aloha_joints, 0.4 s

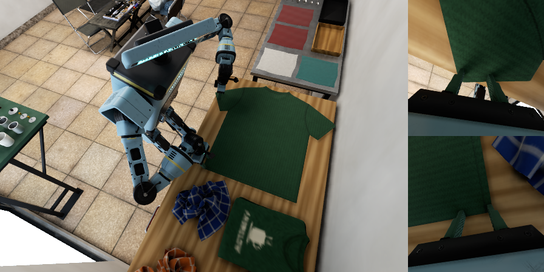R joints 60 49 -64 134 40 -95 72, 366 -198 816, 26 0 -97, 1 -100 0, 51. L joints 91 71 -100 139 69 -76 85, 267 277 816, -14 -4 -99, 27 -96 0, 51. Torso joints 434. Base. Camera 577 -593 1852, -24 45 -86, 92 38 -5
[1.595, 1.236, -1.750, 2.419, 1.211, -1.327, 1.492, 0.46, 1.040, 0.858, -1.116, 2.347, 0.691, -1.656, 1.249, 0.46, 0.434, 0.000, 0.000, 0.000]

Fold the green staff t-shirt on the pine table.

[1.592, 1.234, -1.751, 2.416, 1.207, -1.325, 1.491, 0.44, 1.037, 0.858, -1.118, 2.343, 0.685, -1.651, 1.248, 0.44, 0.434, 0.000, 0.000, 0.000]
